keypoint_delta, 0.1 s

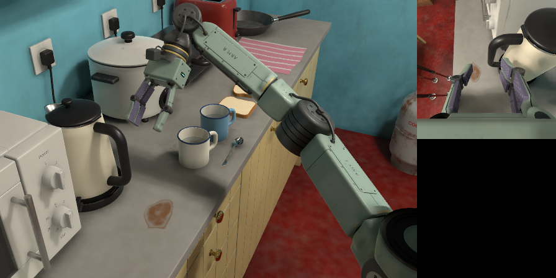R -129 484 821, -35 69 -63, -86 4 52, 57. Camera 681, 1 54 84, 100 -2 0

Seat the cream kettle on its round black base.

R528491501484499502491499513
